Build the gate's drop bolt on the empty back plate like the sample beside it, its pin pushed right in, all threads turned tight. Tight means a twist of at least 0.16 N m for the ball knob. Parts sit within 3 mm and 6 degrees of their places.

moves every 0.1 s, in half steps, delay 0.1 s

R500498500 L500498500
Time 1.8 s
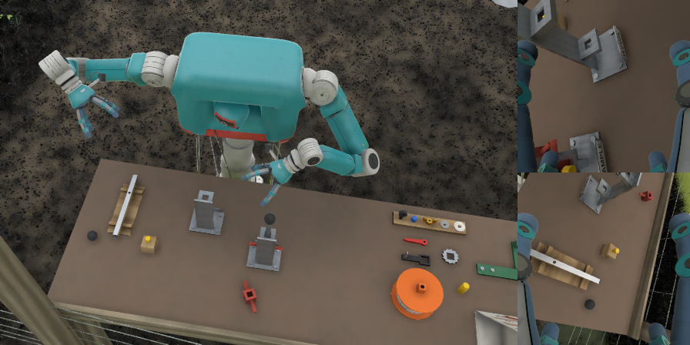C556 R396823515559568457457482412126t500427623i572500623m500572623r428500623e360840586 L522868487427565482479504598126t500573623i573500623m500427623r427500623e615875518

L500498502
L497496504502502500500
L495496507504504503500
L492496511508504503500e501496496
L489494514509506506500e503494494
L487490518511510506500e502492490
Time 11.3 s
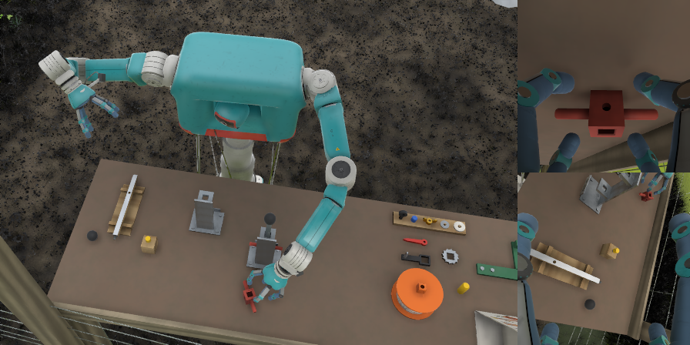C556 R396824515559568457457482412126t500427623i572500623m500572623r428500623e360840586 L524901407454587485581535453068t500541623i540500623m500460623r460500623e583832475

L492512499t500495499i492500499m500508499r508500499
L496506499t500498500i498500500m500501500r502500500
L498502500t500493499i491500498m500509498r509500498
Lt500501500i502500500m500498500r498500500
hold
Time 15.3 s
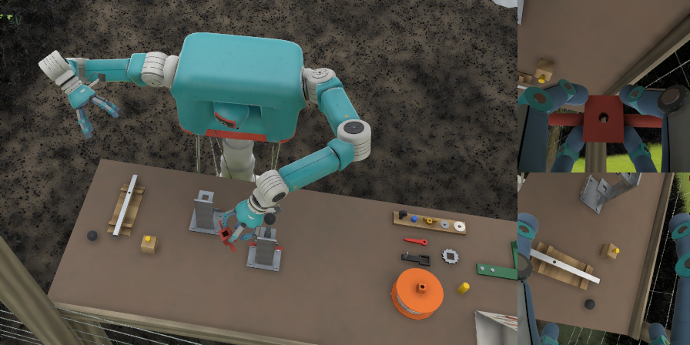C556 R396824515559568457457482412126t500427623i572500623m500572623r428500623e360840586 L501837429456588482584534458043t500527623i526500623m500471624r471500623e586791478

L470482574500476500500m500520492e494450519
L478492555500482500500r517500494
L486492534500488502500m500520492
Lm500520492r519500493
L499496506
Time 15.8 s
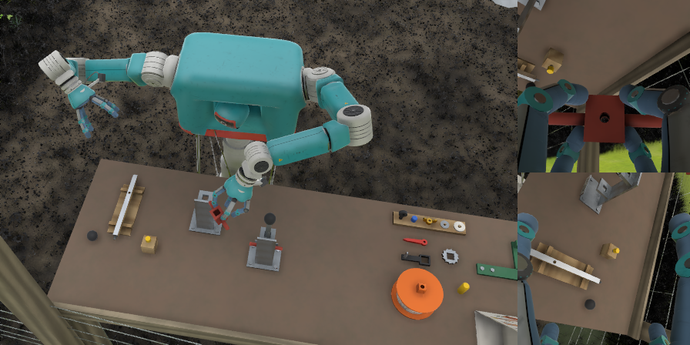C556 R396824515559568457457482412126t500427623i572500623m500572623r428500623e360840586 L495834444459588474590534471042t500527623i526500623m500471623r470500624e584779482

Lm500521492r520500493
hold
Lr521500492
L502496500 B498500501
Lm500522491r522500492 B489500506
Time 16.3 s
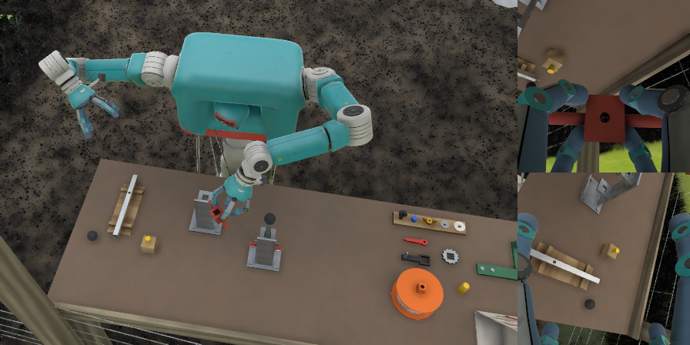C556 R396824515559568457457482412126t500427623i572500623m500572623r428500623e360840586 L495834444459588474590534471042t500527623i526500623m500472623r470500624e584779482

B474500515
L502492511498500500500r523500491 B461499524
R502494513 B451500530
Lm500523491r524500490 B444500535
Lr525500490 B442500540
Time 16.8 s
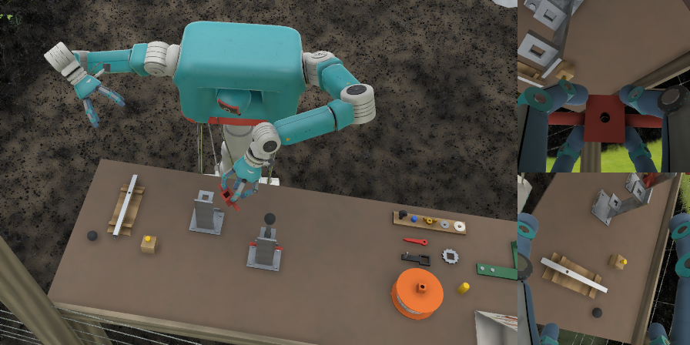C556 R400823527562568461462482409126t500427623i572500623m500572623r428500623e360840595 L502835462461588472591533476041t500527623i526500623m500472623r470500624e589779502

R502498502 L502494502 B446501540
B453502537
Lr526500489 B463502536
Lm500524490 B477502530
Lr527500488
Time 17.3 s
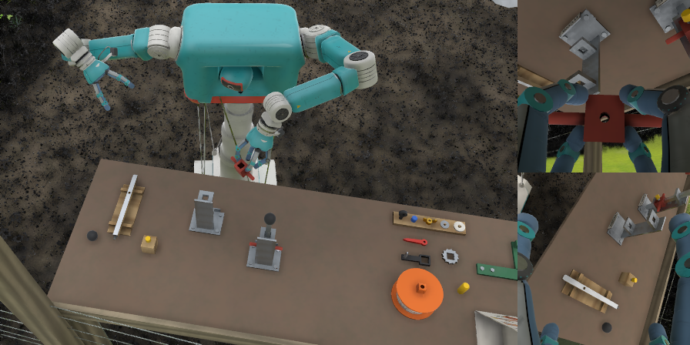C556 R404823544565568466470481406126t500427623i572500623m500572623r428500623e359840609 L512834487463588469593533484042t500527623i526500623m500472623r470500624e595779536

hold
R499500496 L499500496
Lm500525489r528500487
hold
Lr529500487
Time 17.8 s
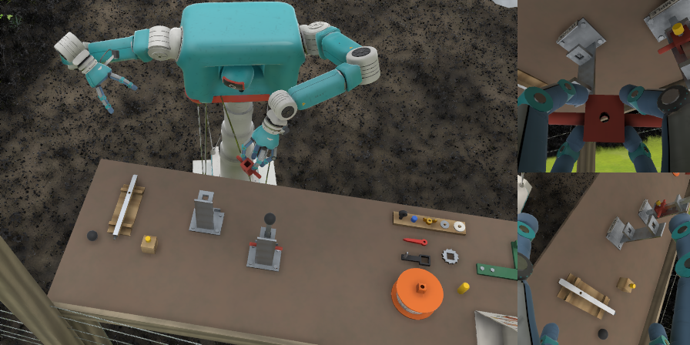C556 R406824541566568468473482405126t500427623i572500623m500572623r428500623e359840605 L516835488464588468593533487042t500527623i526500623m500472623r471500624e598779541

R500498498 Lm500526489
L500496500
Lr530500486
Lm500527488
L500498500 B500500500
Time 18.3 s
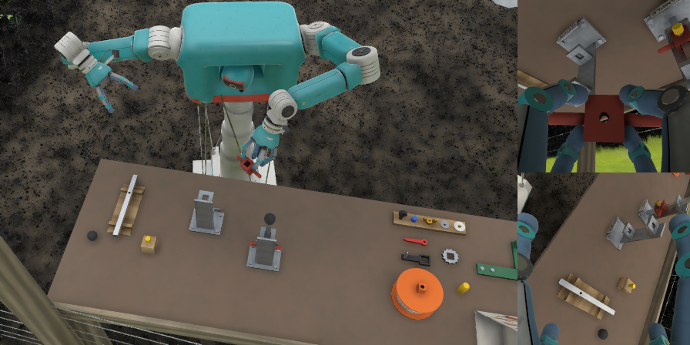C556 R407824541566568468473482405126t500427623i572500623m500572623r428500623e359840605 L516835488464588468593533487042t500527623i526500623m500471624r471500624e598779541

L500498500r531500485
hold
L499498508m500528487
L495504515500496500500
L489516528498490500500r532500484
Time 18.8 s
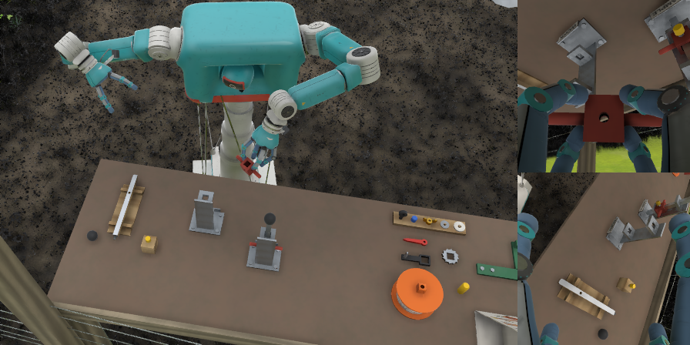C556 R407824541566568468473482405126t500427623i572500623m500572623r428500623e359840605 L516835489465588468593533488042t500527623i526500623m500471624r471500624e598779541

L480532545498484502500
L469546555496478501500
L459560556496474501500m500529486r533500483
L451568548496470501500
L447574533493466503500e415510478
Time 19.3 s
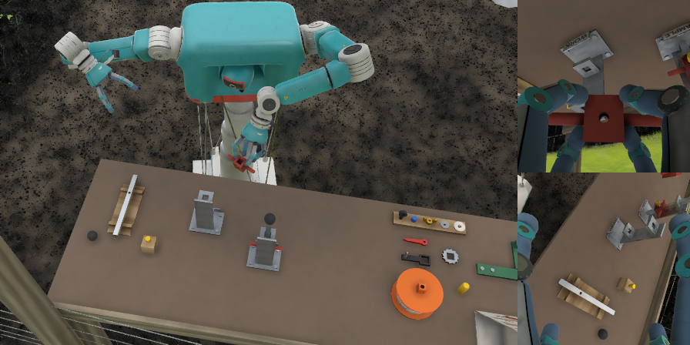C556 R407824541566568468473482405126t500427623i572500623m500572623r428500623e359840605 L508848501471587459594533504042t500527623i526500623m500471623r471500624e591777541

L444574518493466505500e407526477
L440574505493466505500m500530485r534500482
L441574499491466506500
L440574497491466506500
L443572498491468506500r534500481
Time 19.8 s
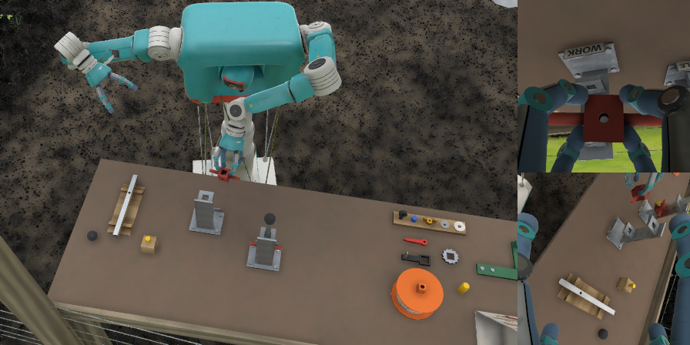C556 R407824541566568468473482405126t500427623i572500623m500572623r428500623e359840605 L493870503483583447587538530042t500527623i526500623m500471623r471500624e567786535

L448564495491472506500m500531484r535500481
L459552488493480507500e447570498
L473534479495488503500e474560497
L485518473496494501500m500532484r535500480
L492508476
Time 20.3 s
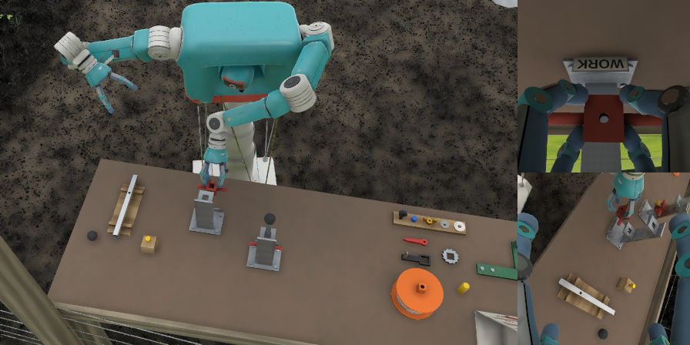C556 R407824541566568468473482405126t500427623i572500623m500572623r428500623e359840605 L482884499491579440578543545042t500527623i526500623m500471623r471500624e550804534

L497500485m500532483
L501496496500500500500
hold
Lm500533483
L500496502
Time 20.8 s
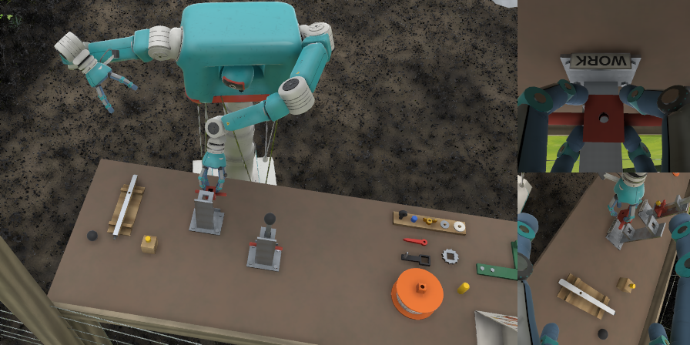C556 R407824541566568468473482405126t500427623i572500623m500572623r428500623e359840605 L482885496491579439578543545042t500527623i526500623m500471623r471500624e549807534

L498498498498500502500m500533482
L496500489491502502500e500514498
Re500500502 L494502479485504505500e505526497
L492504466480504507500e505534497
L492506458483502505500m500534481
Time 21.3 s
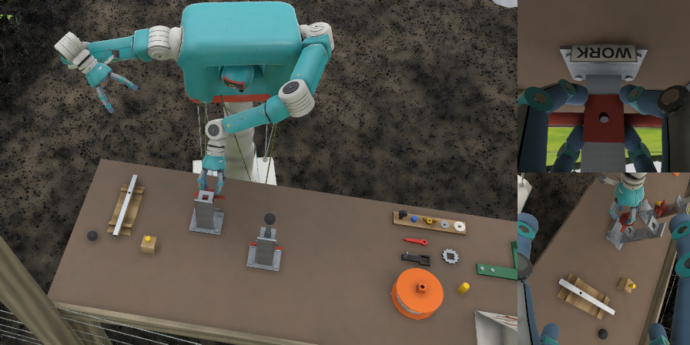C556 R407824541566568468473482405126t500427623i572500623m500572623r428500623e359840605 L480886492488574434578548540042t500527623i526500623m500472623r471500624e549810533

L490500453
L493498458
L496498469
L497502481e502522500
L498502491502500500500m500535480e506524499
